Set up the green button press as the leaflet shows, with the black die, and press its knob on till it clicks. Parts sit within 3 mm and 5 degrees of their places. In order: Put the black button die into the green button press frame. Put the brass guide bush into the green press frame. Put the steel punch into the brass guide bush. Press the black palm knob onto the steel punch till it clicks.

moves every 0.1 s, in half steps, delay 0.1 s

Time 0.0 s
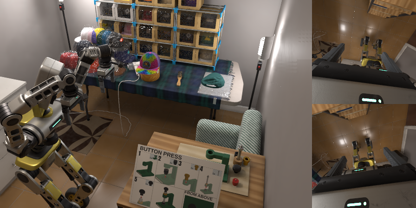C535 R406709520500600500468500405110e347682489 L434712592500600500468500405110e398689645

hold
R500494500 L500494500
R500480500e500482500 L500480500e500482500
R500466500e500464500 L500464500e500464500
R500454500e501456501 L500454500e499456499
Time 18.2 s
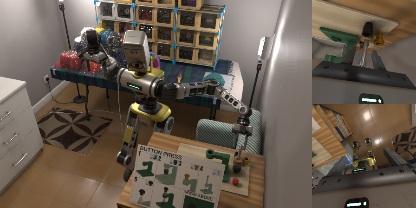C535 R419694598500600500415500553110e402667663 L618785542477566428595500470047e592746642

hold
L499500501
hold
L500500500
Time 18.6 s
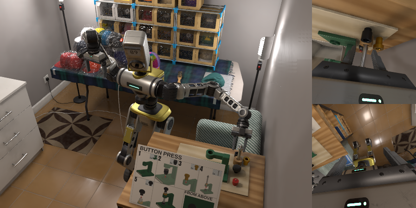C535 R419694598500600500415500553110e402667663 L618787542477566428595500470047e592746642

L500514500
L500532500501498499500
L501540499
L500540500
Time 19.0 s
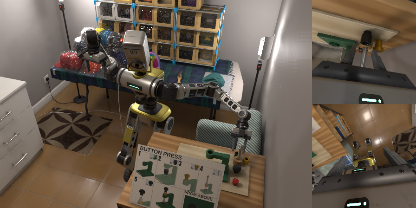C535 R419694598500600500415500553110e402667663 L618791542478566428595500470047e591747642

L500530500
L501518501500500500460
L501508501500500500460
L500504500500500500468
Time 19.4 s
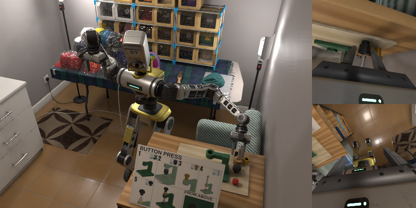C535 R419694598500600500415500553110e402667663 L618797542478566428595500470032e591751641

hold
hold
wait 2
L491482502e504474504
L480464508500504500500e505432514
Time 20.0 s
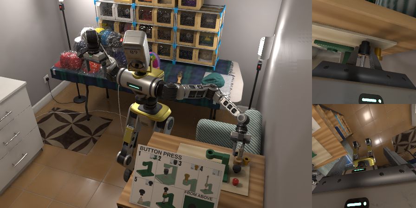C535 R419694598500600500415500553110e402667663 L618797542478566428596500470031e591751641

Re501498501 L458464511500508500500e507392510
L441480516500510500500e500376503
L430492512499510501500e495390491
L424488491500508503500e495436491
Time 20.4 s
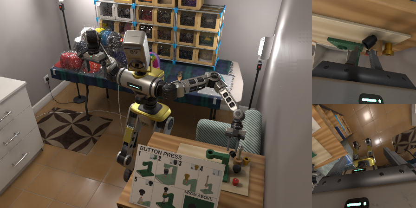C535 R419694598500600500415500553110e402667663 L608791544474566430594499465022e592730643

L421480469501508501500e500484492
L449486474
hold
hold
